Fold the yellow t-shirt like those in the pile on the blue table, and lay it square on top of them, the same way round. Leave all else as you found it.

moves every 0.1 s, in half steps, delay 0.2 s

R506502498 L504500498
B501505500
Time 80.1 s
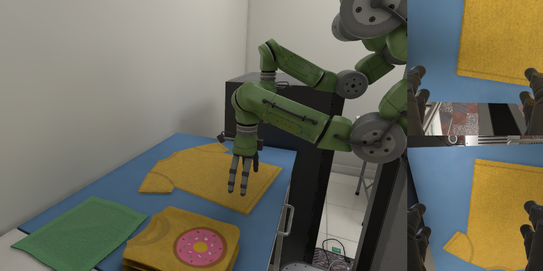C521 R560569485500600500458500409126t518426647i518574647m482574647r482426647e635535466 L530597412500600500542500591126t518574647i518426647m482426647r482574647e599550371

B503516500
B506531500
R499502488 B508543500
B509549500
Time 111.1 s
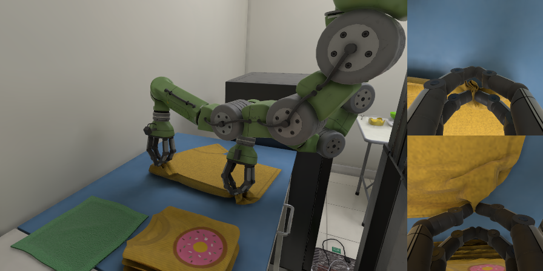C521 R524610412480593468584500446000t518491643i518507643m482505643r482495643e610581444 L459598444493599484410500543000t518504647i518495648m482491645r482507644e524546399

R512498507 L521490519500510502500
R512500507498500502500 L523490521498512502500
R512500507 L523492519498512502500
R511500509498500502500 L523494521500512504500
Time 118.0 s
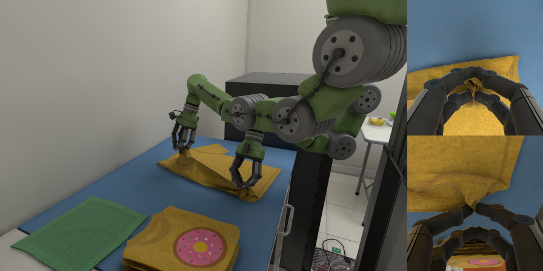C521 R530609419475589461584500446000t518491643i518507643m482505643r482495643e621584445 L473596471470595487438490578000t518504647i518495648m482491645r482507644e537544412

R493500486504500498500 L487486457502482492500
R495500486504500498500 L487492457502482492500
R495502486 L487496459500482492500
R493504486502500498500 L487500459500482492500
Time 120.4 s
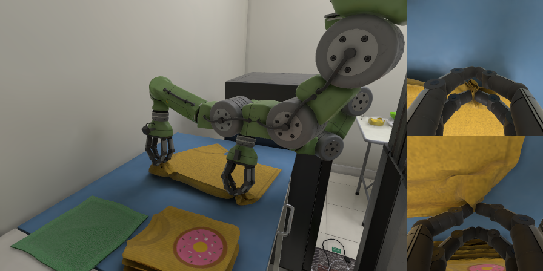C521 R524610412479593468584500446000t518491643i518507643m482505643r482495643e609584443 L458597444492598484411500545000t518504647i518495648m482491645r482506644e523544399

R513500509 L524492528500516504500
R511500509498500502500 L524492530498516506500
R511502509496500502500 L524494530498516506500
R512502507496500504500 L524496528498516506500
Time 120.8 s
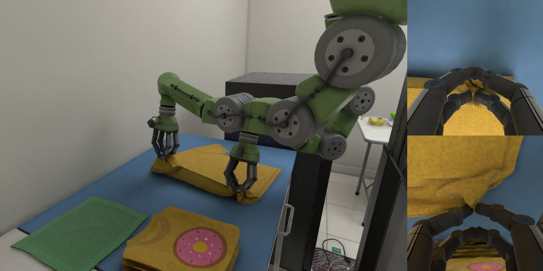C521 R526609414478592467584500446000t518491643i518507643m482505643r482495643e612584444 L461595452488598485417498555000t518504647i518495648m482491645r482506644e526542403

R512502507496500504500 L524500528500516506500
R512504507496500502500 L524502528499518510500
R512504507496500502500 L522508527499520512500
R512504507496500504500 L522512525499520512500
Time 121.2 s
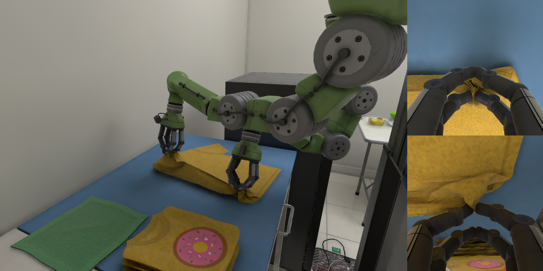C521 R527609417476590464584500446000t518491643i518507643m482505643r482495643e615584445 L465594460482597485424495565000t518504647i518495648m482491645r482506644e529542407

R512506507496500504500 L522516525499520512500
R512508505496500504500 L523518523499520514500
R510508505496500504500 L521522521499518514500
R510508505496500504500 L519524519497518512500
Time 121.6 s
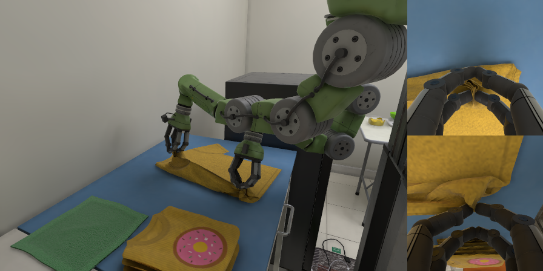C521 R529609419474588461584500446000t518491643i518507643m482505643r482495643e619584445 L468597467471595488434490575000t518504647i518495648m482491645r482506644e534545409

R508510504496500502500 L517528519497518512500
R508512504496500502500 L517530517499518512500
R508512502496500504500 L517534513497516510500
R508512502 L513532511495514510500
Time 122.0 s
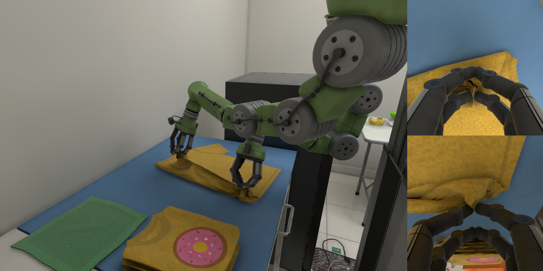C521 R530610420473587458584500446000t518491643i518507643m482505643r482495643e623584444 L470603472462592490446486583000t518504647i518495648m482491645r482506644e538549410

R506512502 L512532507495512510500
R504510500 L512532505496510508500
R504508498500500500500 L508520500498506506500
hold
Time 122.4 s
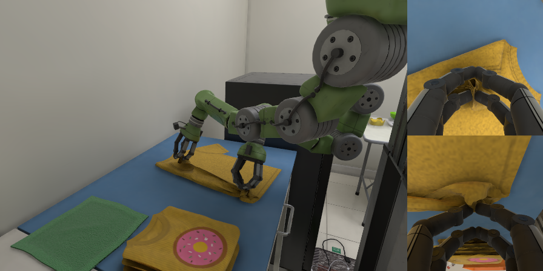C521 R531612422471585456584501446000t518491643i518507643m482505643r482495643e626584444 L472610476455589492455485588000t518504647i518495648m482491645r482506644e542552411

L504500492500502500500
hold
R502502496
hold
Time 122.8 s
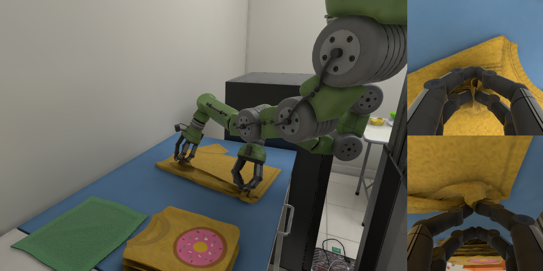C521 R532612422471585456584501446000t518491643i518507643m482505643r482495643e626585444 L473611476454588492457486589000t518504647i518495648m482491645r482506644e542553411

hold
Rt501522487 Li500544465
Rt501519490i500471482m500473483r500527483 Lt500474483i500538471m500534479r500468479
Rt500516492i500475486m500476486r500523486 Lt500489493i500519487m500518492r500484492
Rt500514493i500477488m500479488r500521488 Lt500504499i500499497m500502500r500501501
Rt500513494i500480489m500481490r500519490 Lt500508500i500493499m500497501r500505502
Rt501512495i500482491m500483491r500517491 Lm500497501r500506501
Rt501511495m500483492r500516492 Lt500503501i500496501m500498501r500504501
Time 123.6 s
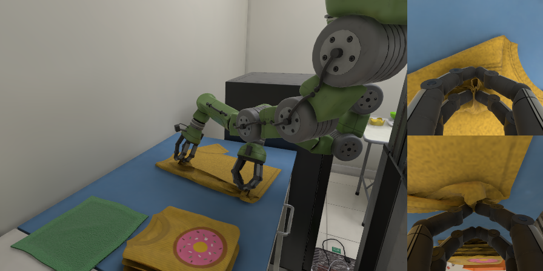C521 R532612422471585456584501446000t518491644i518507644m482505643r482495643e626585444 L473611476454588492457486589000t518507646i518494646m482490646r482508645e542553411

R502506496t500509496i500486493m500487494r500513494 Lt500504501i500495501m500496501r500505501
R504506498498500502500t500503499i500495498m500497499r500503499 Lt500501500i500498500m500499500r500501500
R504504498t500493502i500508502m500510502r500490502 L506500494t500506500i500494500m500495500r500505500
R504502500t500495503i500507503m500508503r500492503 L506500496t500500499i500499500m500499500r500500499
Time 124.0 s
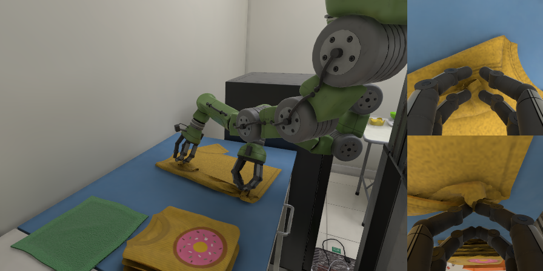C521 R532613422471585456584501446001t518491644i518507644m482506644r482494644e626585444 L473611476454588492457486589010t518513647i518487647m482487647r482514647e542553411

Rt500489502i500513502m500512502r500488502 L508498499t500505500i500494500m500495500r500505500
R506502500t500498500i500504501m500504501r500496501 L508498499t500501500i500499500m500499500r500501500
R506502502t500495499i500507500m500507500r500493500 L510498499t500506500i500494500m500494500r500507500
R508504504t500499500i500501500m500502500r500498500 L510498499t500501500i500499500m500499500r500501500
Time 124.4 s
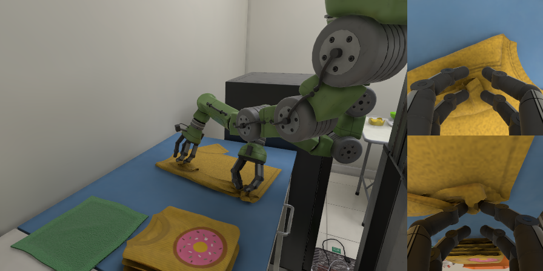C521 R532613422471585455584501446019t518482647i518517646m482516646r482484646e626587444 L473612477454588492457486589018t518517647i518483647m482483647r482517646e542553412

R508504504t500494500i500507500m500507500r500493500 L510496501t500506500i500494500m500494500r500506500
R508504504t500494500i500507500m500507500r500493500 L508498500t500506500i500494500m500493500r500506500
R508502504 L508498499i500494500r500506500
R508502502 L510500497
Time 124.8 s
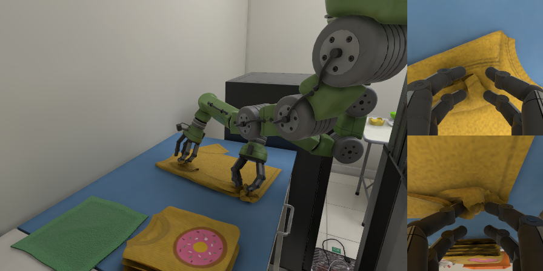C521 R533613424471585455584501446027t518478646i518522647m482521646r482479646e627587443 L474611479454588492457486589027t518522647i518479647m482479647r482521646e543552413

R506504500 L508498497
hold
hold
hold
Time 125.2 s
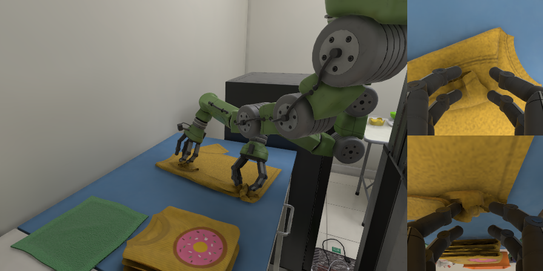C521 R534613425471585455584501446035t518474646i518526647m482526646r482474646e628587443 L475612480454588492457486589036t518526647i518474647m482474647r482526646e543551414

R502494496502502498500 L499490484500498498500t500499500i500501500m500501500r500499500
R502486496504502496500 L496484474498494496500t500494499i500508498m500508498r500493498
R500482494504500496500 L492484469498494496500t500498500i500503500m500502500r500498500
R500486494504500496500 L492490467498494496500t500497499i500504499m500504499r500496499
R502490494 L492494465498494496500t500491497i500512496m500513496r500488496
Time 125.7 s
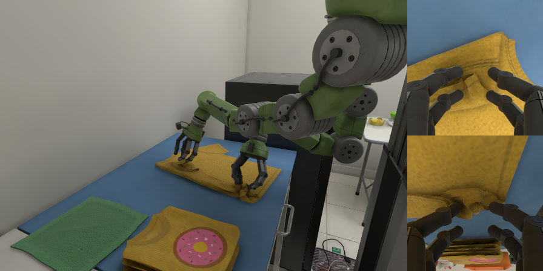C521 R534611426472586457584500445036t518474646i518526647m482526646r482474646e627587443 L474610478456589490454487588028t518523646i518478646m482478646r482522646e542551414

R504492496 L492500463496492496500t500499500i500501500m500501500r500500501
R504492496 L490502461496492496500t500497500i500505499m500505499r500496500
R504492496 L490504461496492496500t500503502i500495503m500495503r500504503
R504494496 L492506465496492496500r500502501
